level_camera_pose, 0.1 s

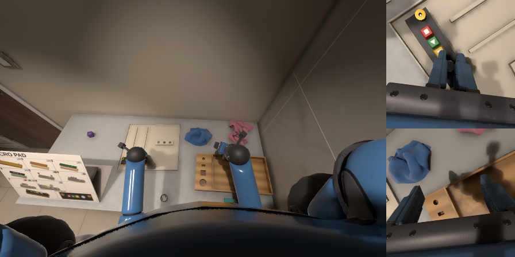R 163 678 310, 2 87 50, 92 18 -34, 94. L -316 782 303, -33 90 30, 68 1 74, 17. Base. Camera 840, 0 84 54, 100 0 0
R541670328502587550592518466094 L421696326467590530568501574017 B500500500

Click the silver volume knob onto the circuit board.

L421697325467589530568501574000
